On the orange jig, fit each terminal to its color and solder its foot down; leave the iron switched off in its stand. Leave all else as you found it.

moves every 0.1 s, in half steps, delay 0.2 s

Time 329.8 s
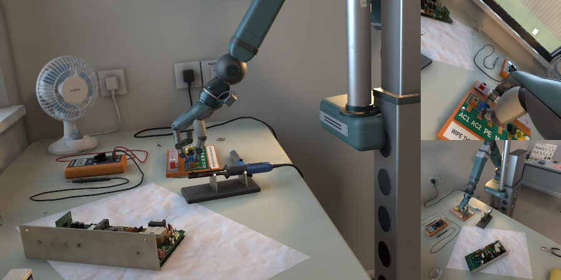C516 R477596555498600494400497499002t517533624i518555625m506545563e564478567

hold
R500510500
hold
hold
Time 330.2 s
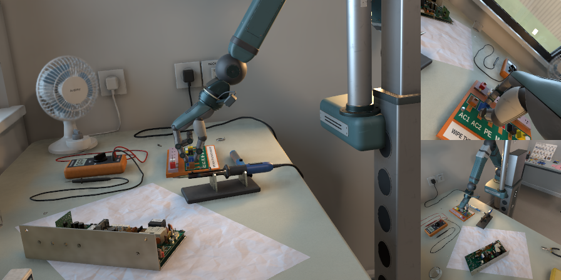C516 R477597555497600494400497499002t517533624i518555625m506545563e563478567

R500500500
R502492500
R502492500
R500494500
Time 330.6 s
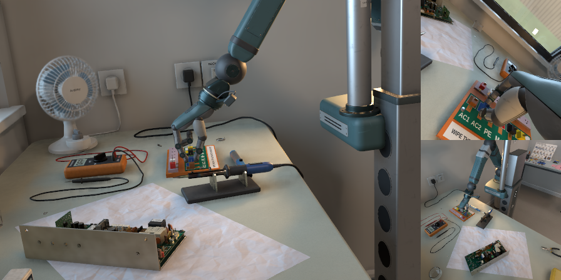C516 R477596555498600494400498499002t517533624i518555625m506545563e564478567

hold
hold
hold
R502504500502498500500
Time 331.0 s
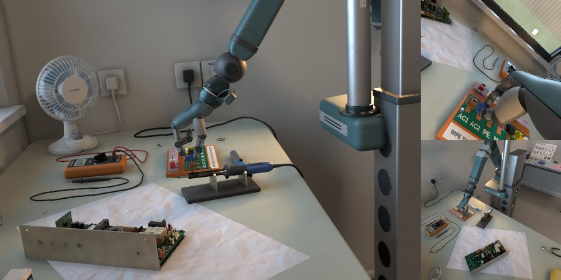C516 R477595555498600494400497499002t517533624i518555625m506545563e564477567

R502508502
R502506502
R502502500
R500500500
R498500502
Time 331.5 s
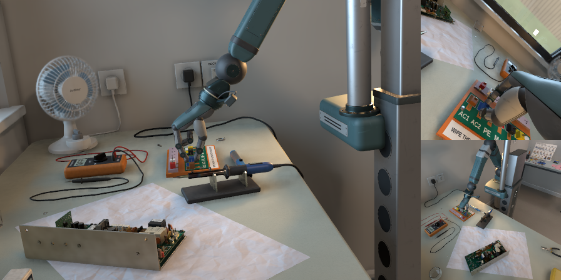C516 R477597555498600495400497498002t517533624i518555625m506545563e564478567

hold
R498500498
hold
R500500498
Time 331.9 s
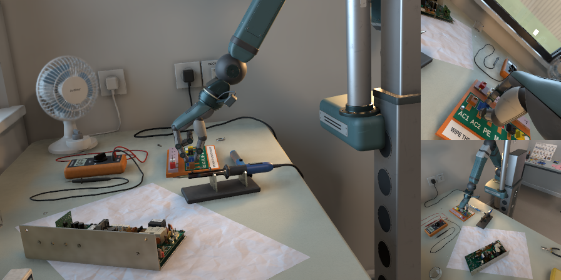C516 R477597555498600495400497498002t517533624i518555625m506545563e564478567

R502502500
R502504500
R500506500
R500506500
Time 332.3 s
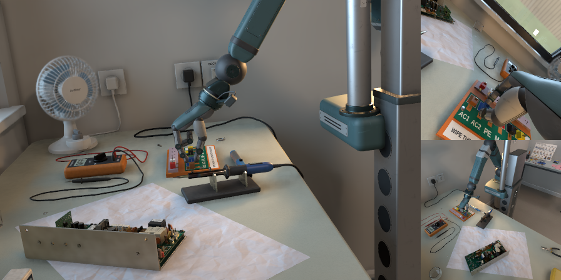C516 R477597555497600495400497498002t517533624i518555625m506545563e564478567

hold
hold
Rt501512496i501489495
Rt500504499i500496499
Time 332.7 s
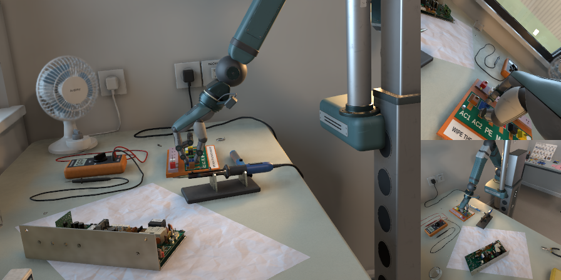C516 R477598555497600495400497498002t517533624i518555625m506545563e563478567

Rt500499500i500501500
Rt500497500i500503500
Rt500495500i500504500
Rt499493500i499508500m500499505
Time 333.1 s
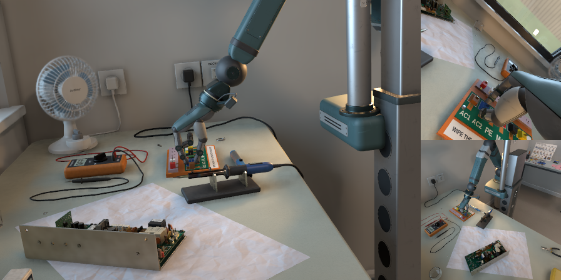C516 R477598555498600495400497498004t517532624i518557626m506545563e563478567

Rt498493500i498507500m500498507
Rt498494501m500498508
Rt498496501i498502500m500500506
Rm500501504
